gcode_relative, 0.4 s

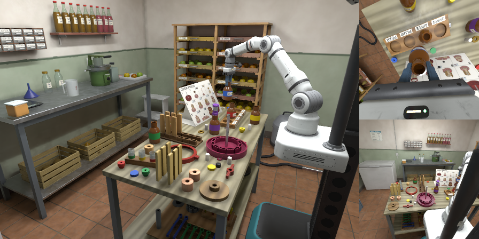R 581 -408 277, 0 1 -100, 24 97 1, 37. Base. Camera 135 1318 647, 42 -84 -35, -90 -45 0

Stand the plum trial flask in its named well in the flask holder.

G91 G1 X-41.3 Y-33.3 Z-31.9 A0.0 B-0.1 C14.6 S30.7
